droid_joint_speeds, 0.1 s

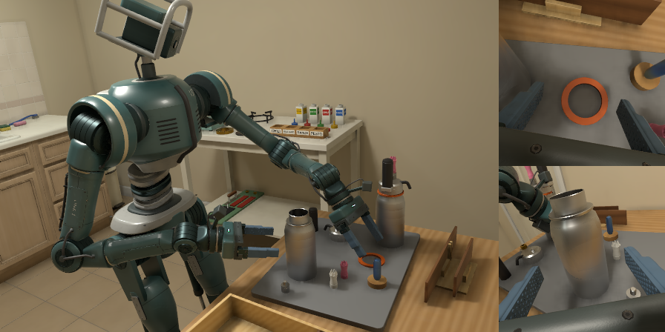R joints -15 19 -20 121 -144 21 -24, 427 -73 117, 80 57 -17, 58 -82 0, 100. L joints 44 20 -53 80 -157 65 38, 618 107 57, 60 -10 -79, -15 -99 1, 90. Torso joints 476. Base. Camera 909 -864 631, -52 79 -32, 85 53 -9

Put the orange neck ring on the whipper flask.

[0.00, 0.00, 0.00, 0.00, 0.00, 0.00, 0.01, 0.09, 0.01, 0.00, 0.01, -0.01, 0.05, 0.01, -0.03, 0.18, 0.000, 0.000, 0.000, 0.00]
